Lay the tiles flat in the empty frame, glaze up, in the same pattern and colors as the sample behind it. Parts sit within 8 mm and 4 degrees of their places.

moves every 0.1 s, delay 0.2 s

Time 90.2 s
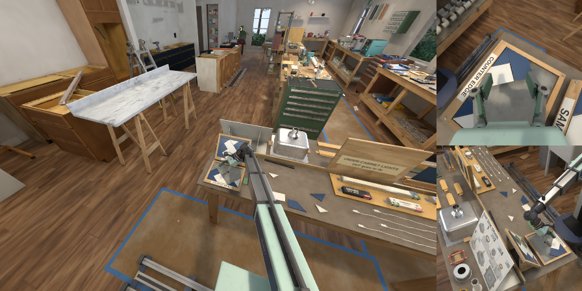C541 R506703413429569485476497597066e546659397

R575503477500525495500
R573504478499524495500
R565506480499522496500
R556508483498519496500
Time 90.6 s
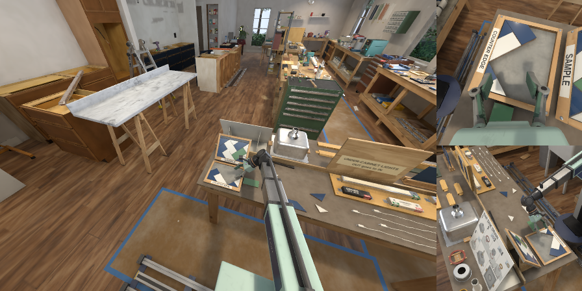C541 R531703406432573505505498600066e566657379

R541510488498514497500
R527511492498509498500
R514508496499505499500
hold
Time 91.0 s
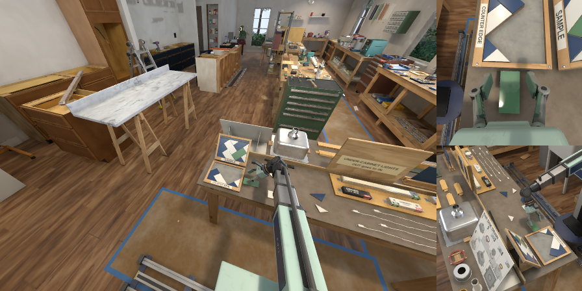C541 R549705400437576517525499597066e580657366

hold
hold
hold
hold
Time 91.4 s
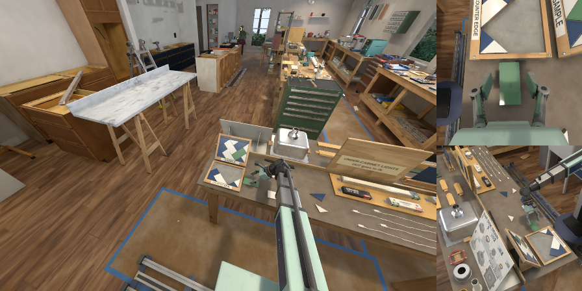C541 R554708399439577520531500595066e582658364

hold
R500506500
R500513500
R501519500499500500500
R501521500
R501519500
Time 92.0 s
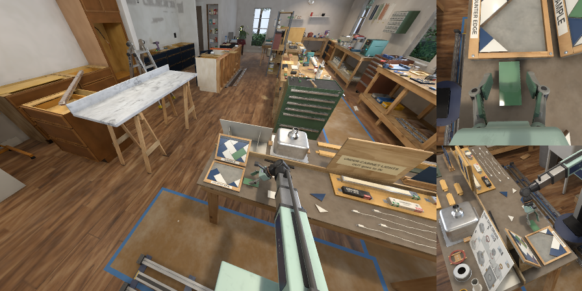C541 R554710399439577520531500595066e582660364

R500516500
R500510500
hold
hold
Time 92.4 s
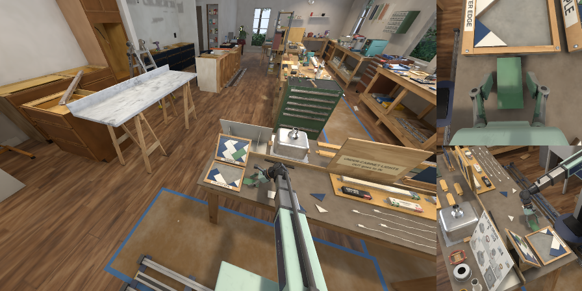C541 R555716399439577520531500595066e582665364

hold
R500500500500500500460
R500500500500500500460
R500500500500500500460
R500500500500500500460
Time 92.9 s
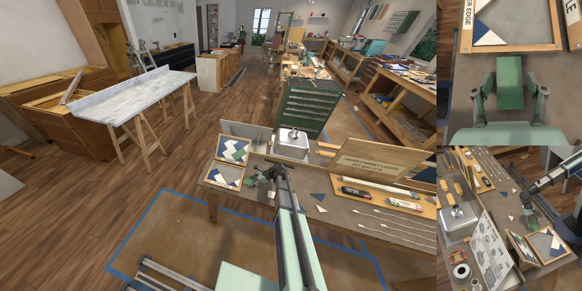C541 R555717399439577520531500595066e582666364

R500500500500500500490
R500500500500500500490
R500500500500500500490
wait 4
R500492500501499500500
R498484500502497499500
R491474502504491499500
